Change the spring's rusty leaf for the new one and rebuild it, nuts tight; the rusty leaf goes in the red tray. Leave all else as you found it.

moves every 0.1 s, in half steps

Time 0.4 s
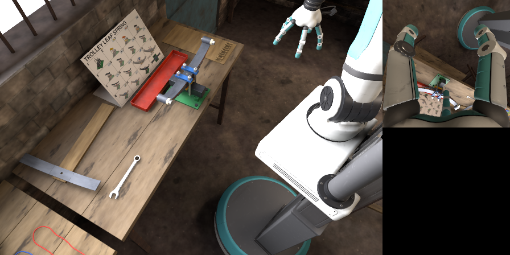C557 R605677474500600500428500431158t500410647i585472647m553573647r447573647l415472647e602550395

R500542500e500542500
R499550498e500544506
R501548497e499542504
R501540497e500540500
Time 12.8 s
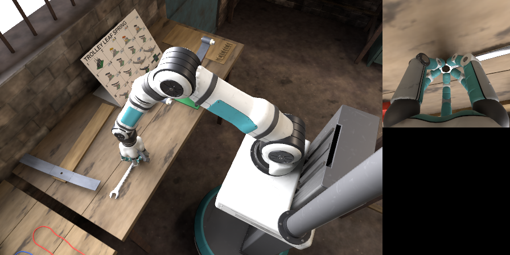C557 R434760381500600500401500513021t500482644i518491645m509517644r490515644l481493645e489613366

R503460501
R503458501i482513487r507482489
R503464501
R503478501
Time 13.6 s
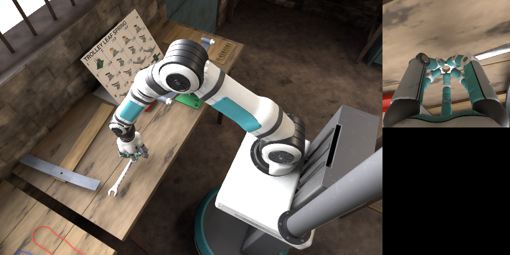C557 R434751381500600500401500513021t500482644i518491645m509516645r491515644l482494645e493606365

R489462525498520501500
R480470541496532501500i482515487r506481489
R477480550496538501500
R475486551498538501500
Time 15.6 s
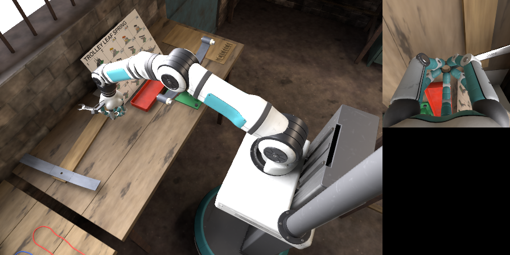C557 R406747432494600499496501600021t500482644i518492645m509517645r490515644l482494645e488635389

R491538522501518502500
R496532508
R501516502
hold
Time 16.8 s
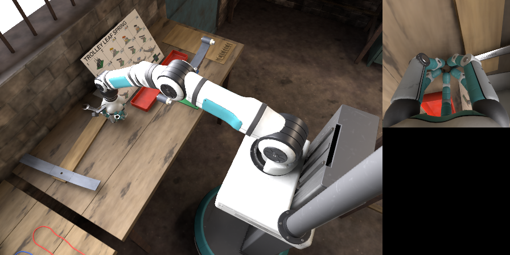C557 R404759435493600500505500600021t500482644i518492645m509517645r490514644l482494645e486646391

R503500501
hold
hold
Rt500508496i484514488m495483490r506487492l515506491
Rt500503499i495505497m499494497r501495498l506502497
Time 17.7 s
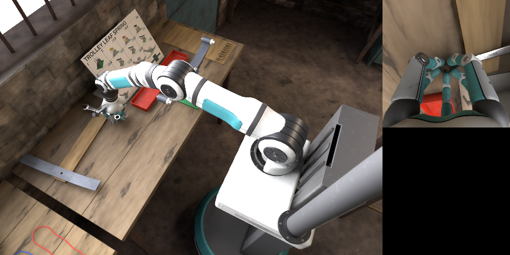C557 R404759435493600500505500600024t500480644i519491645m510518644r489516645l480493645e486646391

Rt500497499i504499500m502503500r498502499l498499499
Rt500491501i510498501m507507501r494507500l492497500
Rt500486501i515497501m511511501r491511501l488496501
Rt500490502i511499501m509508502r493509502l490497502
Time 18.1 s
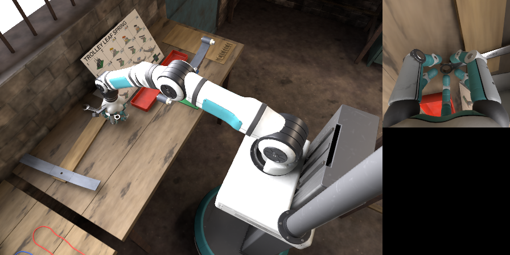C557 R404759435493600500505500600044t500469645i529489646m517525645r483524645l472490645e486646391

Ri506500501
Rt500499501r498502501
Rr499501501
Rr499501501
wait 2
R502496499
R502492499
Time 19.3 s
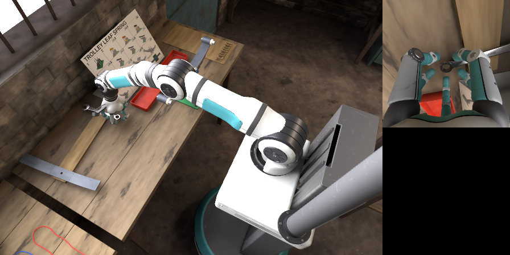C557 R404758435493600500505500600052t500466646i533489647m520528646r480528647l468489646e486645391

hold
R514490491499498496500
R528478482499498492500
R542466473499498490500
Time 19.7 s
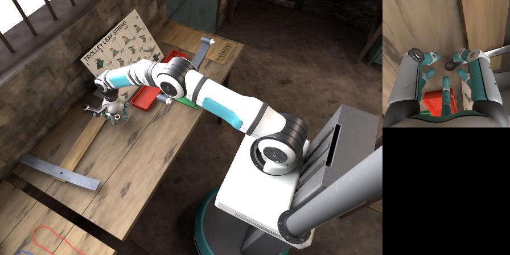C557 R407756433496600500504500600052t500466646i533489647m520528646r480528647l468489646e487642390

R548460469496498489500
R543466473496498489500
R531476481499498490500
R516488490
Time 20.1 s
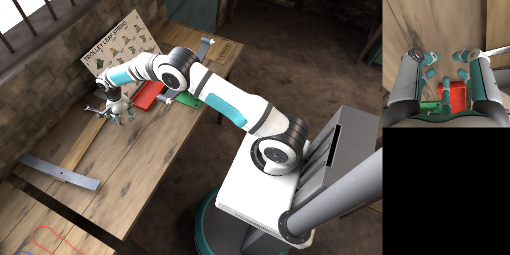C557 R416750428503600498502502600052t500466646i533489647m520528646r480528647l468489646e489631388

hold
hold
hold
B507500500
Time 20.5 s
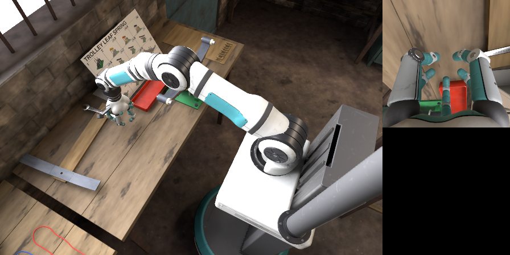C557 R416749427504600498502502600052t500466646i533489647m520528646r480528647l468489646e489630387

B517500500
R499500503 B525500500
B527499500
B522499500
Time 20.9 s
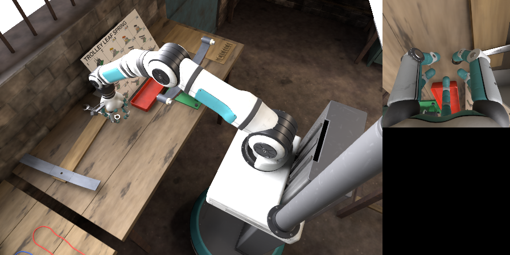C557 R408750432504600498502502600052t500466646i533489647m520528646r480528647l468489646e480631392

B511500500
hold
hold
hold
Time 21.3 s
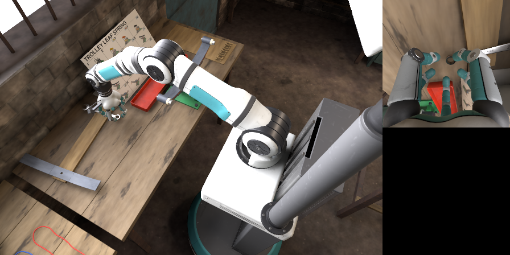C557 R406749433504600498502502600052t500466646i533489647m520528646r480528647l468489646e478629393

hold
hold
hold
hold
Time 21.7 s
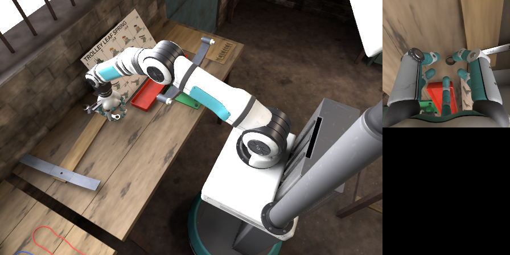C557 R406749433504600498502502600052t500466646i533489647m520528646r480528647l468489646e478630393

R505508502
R506518506
R505520509
R504516507499502498500
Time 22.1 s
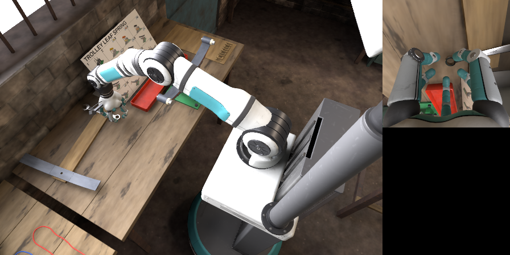C557 R406753434504600498502502600052t500466646i533489647m520528646r480528647l468489646e478633394

R505510502
hold
hold
hold
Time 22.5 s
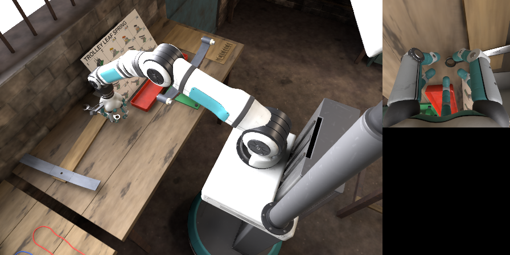C557 R406754434505600498503502600052t500466646i533489647m520528646r480528647l468489646e477634394

R501512502
R501524504501502502500
R503526503
R503520501500502500500
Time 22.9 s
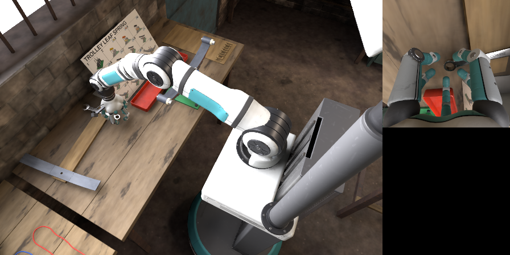C557 R406759435505600498504502600052t500466646i533489647m520528646r480528647l468489646e477637395

R503512501
hold
hold
hold
Rt500513501i492502500m495493500r505494501l507503501
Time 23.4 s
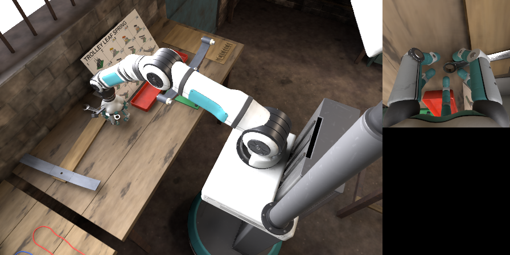C557 R406760435505600498505502600052t500466646i533489647m520528646r480528647l468489647e476639395

hold
Rt500513500i493502500m496494500r505494501l507503501
Rr505493500l507502501
Ri497502500m499498500r505492499l508502500
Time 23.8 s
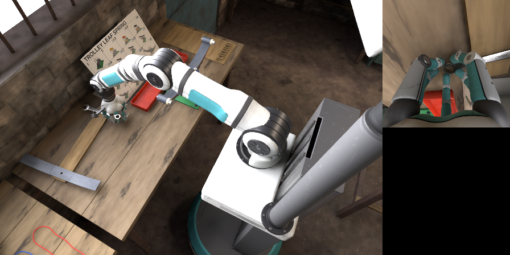C557 R406760435505600498505502600032t500481647i526491647m516522647r486520648l476492648e476639395

Ri497502499m498497500l509503499
Ri496503498m498496499
Ri496504498
Ri496504498m499495498
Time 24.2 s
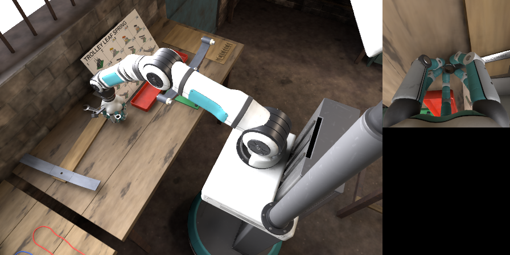C557 R406760435505600498505502600027t500481647i524492646m514522647r488515647l484495647e476639395

Ri497504498m500495498
hold
hold
Rt500504500i501500501m500499500l502501500
Rt500503499i497501499m498496499r503496498l505501498
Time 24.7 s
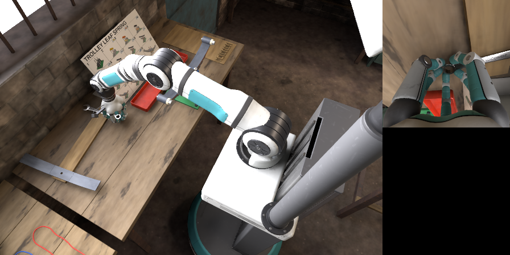C557 R406760435505600498505502600026t500482647i525491647m514522647r488515647l485495647e476639395

Rt500506497i492503497m495492496r506492495l509503495
Rm495491496
R502498499t500503497i494504497m497492496r504496497l505502497
Rt500503498r504498498l504501498
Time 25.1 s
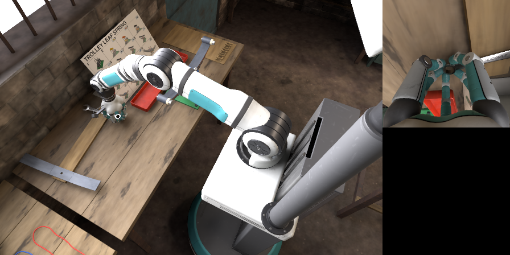C557 R406760435505600498505502600023t500483646i523491646m514521646r489512646l487496646e476639395

hold
Rt500503499
hold
hold
Rt500506497i491506495m495488495r507495496l508503496
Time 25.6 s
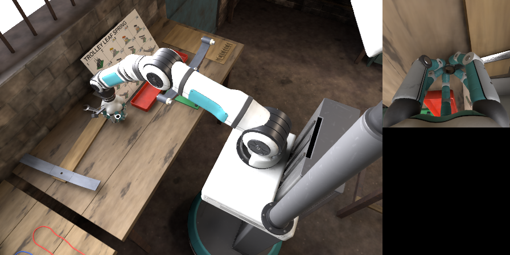C557 R406760435505600498505502600023t500483646i523491646m514521646r489512646l487496646e476639395

Rt500510495i485508492m491483491r511490493l513505492
Rt500511494i484508491m490482490r511489492l514505491
hold
Ri484509491
Rr510491492l512505492
hold
Rm490482490
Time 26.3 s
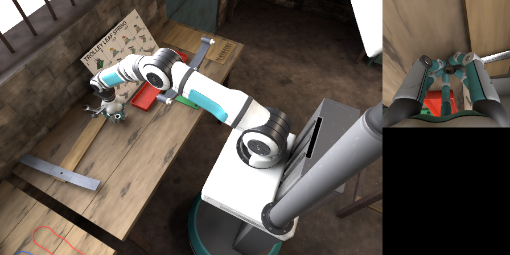C557 R406760435505600498505502600020t500485645i522491646m514521646r491511645l489496645e476639395

R503496501
R503490501
R502482499
R502470499i483509490m490481489r510492493l511505493
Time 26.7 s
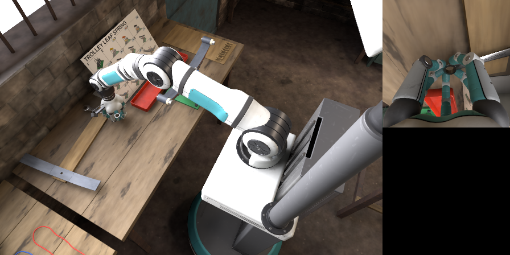C557 R406758435505600498505502600020t500485645i523492646m514521646r491511645l489496644e477637395

R502460499
R503460501
R503466501t501507496i482510489m489480488l509505495
R504480501
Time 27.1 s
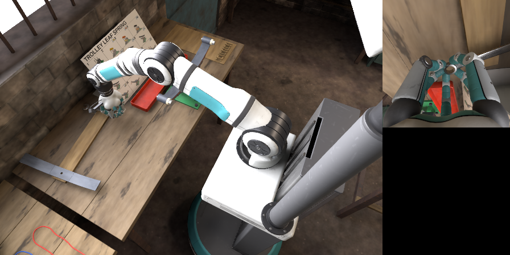C557 R406750435505600498505502600020t500486645i523492646m515521647r491511645l489496644e478632394

R502490499t501509495i479511487m487477485r511491492l511505493
Rt501511494i477511485m486476483r513489490l514506491
R503498501501500502500t501512493i475512483m485474481r514487489l516507490
R503498501t501512493m485474482l515507490
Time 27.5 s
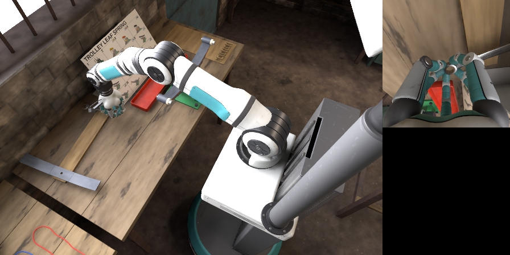C557 R406750435505600498505502600019t500486644i523492646m515521647r492511644l490497644e478632394

Rt501511493m486475483
R502494499t501511493i476512484r514488489l514506491
R502478499
R503458501t501511494m485475482l513506491
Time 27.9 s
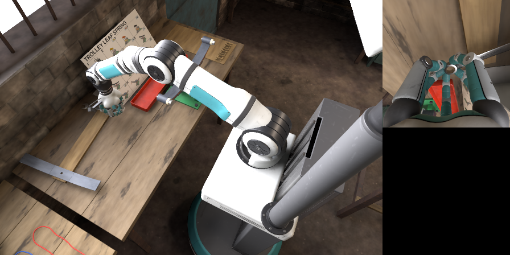C557 R406747435505600498505502600019t500487644i523492646m515521647r492511644l490497644e478630394

R503432501t501510494l513506492
R504412501
R502400499t501510494l512506492
R504400499t501510494i476513483
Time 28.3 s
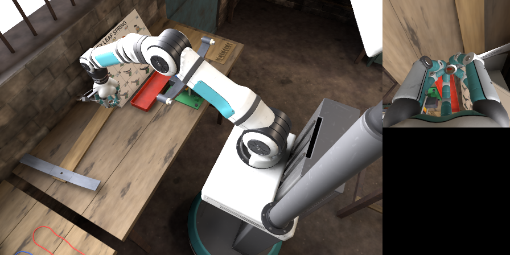C557 R406728435505600498505502600019t500487644i523492646m515521647r492511644l490497644e482620392

R509400501t501510494
R518402502501502502500t501510494m485474481r514489490l512506493
R537410502501504502500t502510494l511506493
R558420503501506502500t502510494
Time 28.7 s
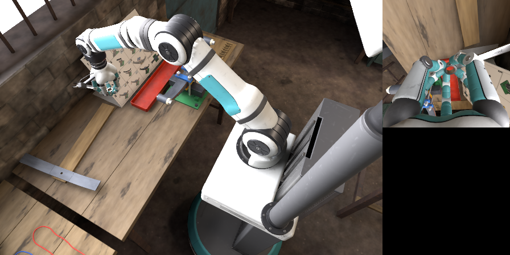C557 R412708435504600499507501600019t500487644i523492646m515521647r492511645l490497644e489607389

R578442505501506504500t502510495
R590462505501508504500t502509495m484474481
R597480505503510503500t502509495l511505494
R599492504503510503500t502509495l510505494
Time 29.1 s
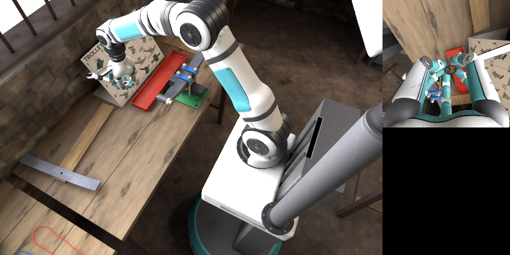C557 R431701436501600500513500599019t500486644i523492646m515521647r492511645l490497644e503592385

R599498504501508502500t502509495
R599498504501508504500t502509494i475514482m484474480
R601498506503510503500t502509495
R601496506503510503500t502509495
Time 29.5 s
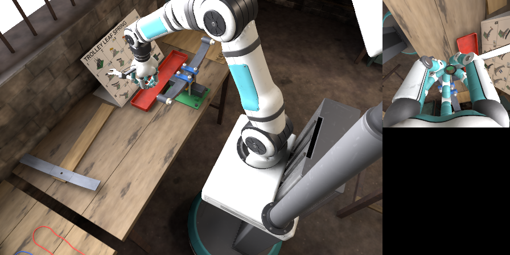C557 R453702437499600502520499598019t500486644i523492646m514521646r492511645l490497644e517583382

R601496504503510503500t502509495l509505494
R601498504503510503500t502509495r514490490
R599498504503510503500t502509495m485473480l509505495
R599498504503510501500t502509495
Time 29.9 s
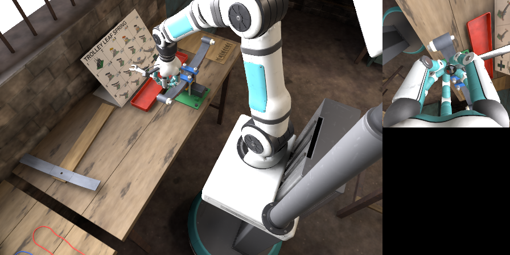C557 R475702438496600504528497596019t500486644i523492646m514521646r492511645l489496645e529576377

R601498504503508501500t502509495r514490491
R601498504503508503500t502509495l508505495
R599498504505510502500t502509495
R599498504505510502500t502508495
